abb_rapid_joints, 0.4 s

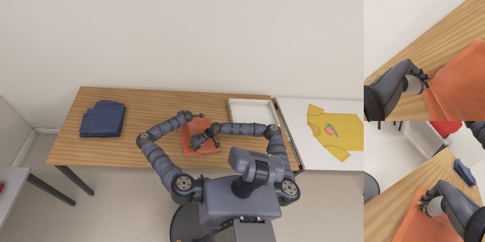R joints 88 12 -102 94 105 -44 -29, 417 121 51, 0 0 -100, -22 97 0, 1, tips 14 34 125, 22 51 126, 1 51 126, -13 47 122, -27 49 109. L joints 80 41 -89 93 46 -69 70, 643 197 53, 2 1 -100, -99 -16 -2, 0, tips 16 -39 125, 22 -52 126, 5 -39 121, -12 -47 122, -28 -49 110. Torso joints 625. Base. Camera -177 284 1152, 60 -5 -80, 1 -100 7
T_ROB_R: MoveAbsJ [88.3,12.2,-101.8,94.4,104.8,-44.2,-29.1], vmax, fine, tool0;
T_ROB_R: g_MoveTo 1.1;
T_ROB_R: Set_thumb [13.6,34.5,124.8];
T_ROB_R: Set_index [21.6,50.5,125.7];
T_ROB_R: Set_middle [1.3,50.6,126.5];
T_ROB_R: Set_ring [-12.7,47.3,122.1];
T_ROB_R: Set_little [-27.4,49.0,108.9];
T_ROB_L: MoveAbsJ [79.7,40.8,-89.1,92.7,46.2,-68.5,70.1], vmax, fine, tool0;
T_ROB_L: g_MoveTo 0.0;
T_ROB_L: Set_thumb [15.7,-39.0,124.7];
T_ROB_L: Set_index [22.4,-51.7,126.1];
T_ROB_L: Set_middle [5.1,-39.1,120.8];
T_ROB_L: Set_ring [-12.2,-47.3,121.7];
T_ROB_L: Set_little [-28.0,-49.0,109.6];
Set_torso [624.9];
Set_base [0.0,0.0,0.0];

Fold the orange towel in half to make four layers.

T_ROB_R: MoveAbsJ [87.2,10.3,-102.5,93.1,103.6,-43.2,-28.3], vmax, fine, tool0;
T_ROB_R: g_MoveTo 0.0;
T_ROB_R: Set_thumb [20.3,76.0,103.0];
T_ROB_R: Set_index [17.9,26.2,113.5];
T_ROB_R: Set_middle [4.9,38.8,119.6];
T_ROB_R: Set_ring [-12.5,47.5,121.8];
T_ROB_R: Set_little [-27.1,49.3,108.7];
T_ROB_L: MoveAbsJ [78.6,42.3,-89.2,92.7,45.4,-67.0,69.7], vmax, fine, tool0;
T_ROB_L: Set_thumb [20.6,-78.6,102.6];
T_ROB_L: Set_index [18.2,-27.3,113.6];
T_ROB_L: Set_middle [4.8,-36.8,119.2];
T_ROB_L: Set_ring [-12.2,-47.2,121.7];
T_ROB_L: Set_little [-27.9,-49.0,109.6];
